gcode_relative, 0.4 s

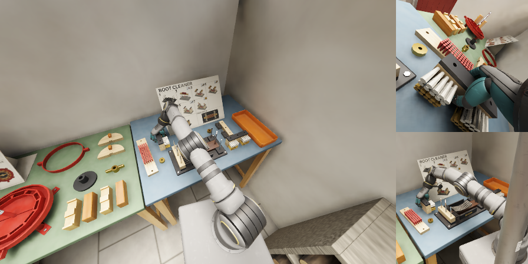R 565 248 40, -1 -1 -100, -21 98 -1, 24, tips 13 21 104, 19 58 105, 5 58 105. Base. Camera 18 141 658, 66 -16 -74, -23 -97 0

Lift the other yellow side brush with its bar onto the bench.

G91 G1 X0.1 Y-0.1 Z-7.2 A-0.1 B0.2 C0.1 S9.4
